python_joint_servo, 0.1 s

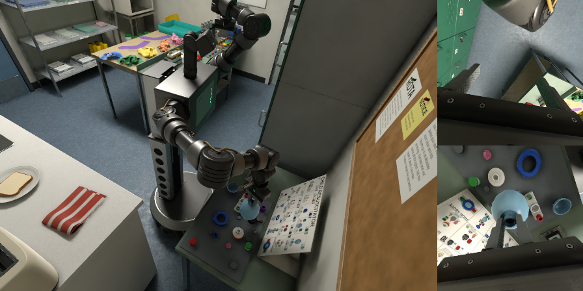R joints 109 40 -117 106 -72 10 95, 512 -307 950, 0 0 -100, -86 51 0, 23. L joints 140 -11 16 126 83 81 -161, 75 380 1361, -6 14 -99, -99 -12 4, 110. Torso joints 728. Base. Camera 484 -893 1807, -19 69 -69, 93 35 9
right.servo_j([1.905, 0.693, -2.048, 1.855, -1.255, 0.171, 1.657])
right.gripper.move(0.023)
left.servo_j([2.445, -0.187, 0.276, 2.204, 1.449, 1.413, -2.812])
left.gripper.move(0.110)
torso.move(0.728)
base.move(0.000, 0.000, 0.000)

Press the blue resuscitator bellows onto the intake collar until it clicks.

right.servo_j([1.885, 0.576, -1.999, 1.874, -1.256, 0.173, 1.755])
right.gripper.move(0.000)
left.servo_j([2.441, -0.183, 0.272, 2.208, 1.446, 1.412, -2.821])
torso.move(0.729)
